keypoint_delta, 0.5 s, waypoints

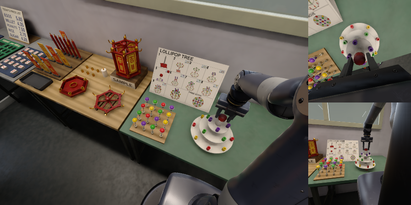R 315 556 339, 0 100 0, 88 -1 -48, 41. Base. Camera 757, 0 80 61, 100 0 0

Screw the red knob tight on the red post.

R500499500517501485482501513 B500500500
